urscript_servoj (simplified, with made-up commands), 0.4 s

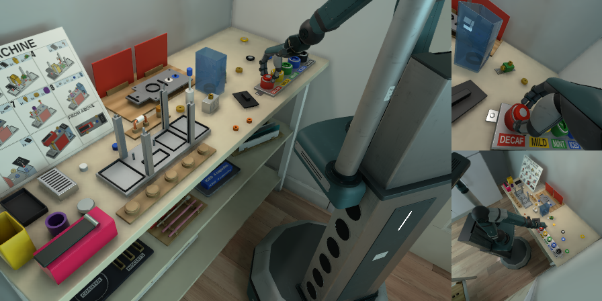R joints -18 -1 142 -1 8, 443 142 892, 2 10 -100, 98 19 4, 36, tips 15 21 124, 24 72 125, 7 72 125. Torso joints 525. Base. Camera -496 670 1471, 69 -29 -66, -33 -94 7
servoj([-0.3069, -0.0106, 2.4795, -0.0171, 0.1407])
rq_move(159)
set_thumb([0.015, 0.021, 0.124])
set_index([0.024, 0.072, 0.125])
set_middle([0.007, 0.072, 0.125])
set_torso([0.525])
set_base([0.000, 0.000, 0.0000])

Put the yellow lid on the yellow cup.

servoj([-0.3037, -0.0202, 2.4678, 0.0036, 0.1382])
rq_move(124)
set_thumb([0.015, 0.014, 0.124])
set_index([0.024, 0.078, 0.125])
set_middle([0.007, 0.080, 0.125])
set_base([0.000, 0.000, 0.0002])
